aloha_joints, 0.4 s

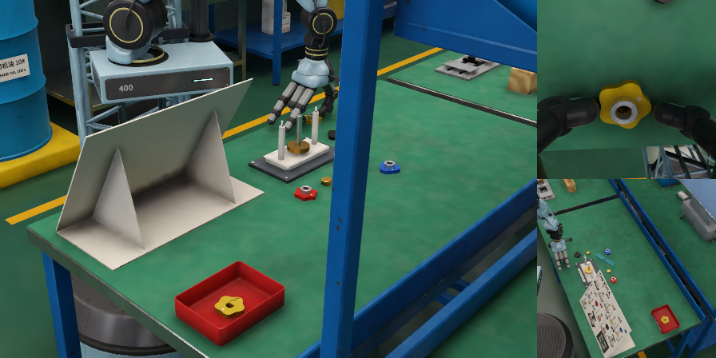R joints -58 28 11 131 -15 24 150, 242 439 860, 0 -2 -100, 37 -93 2, 50, tips 0 -38 159, 30 123 158, 0 36 162, -30 125 156. Torso joints 484. Base. Camera 1905 -309 1640, -83 31 -47, 34 94 2
[-1.011, 0.484, 0.198, 2.282, -0.260, 0.413, 2.622, 0.33, 0.000, -0.038, 0.159, 0.030, 0.123, 0.158, 0.000, 0.036, 0.162, -0.030, 0.125, 0.156, 0.484, 0.000, 0.000, 0.000]

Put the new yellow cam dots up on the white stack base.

[-1.012, 0.484, 0.198, 2.283, -0.260, 0.412, 2.622, 0.26, 0.000, -0.033, 0.158, 0.030, 0.125, 0.157, 0.000, 0.031, 0.161, -0.030, 0.124, 0.156, 0.484, 0.000, 0.000, 0.000]
